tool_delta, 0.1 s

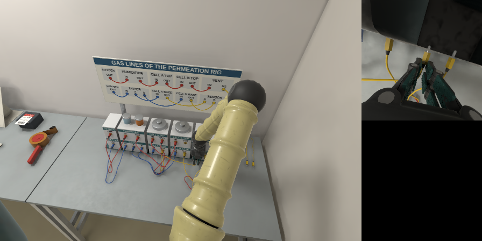R 127 1020 738, 1 100 8, 99 0 -13, 12. Camera 1945, 2 68 73, 100 -3 0

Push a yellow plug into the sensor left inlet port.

R510500500501502500488
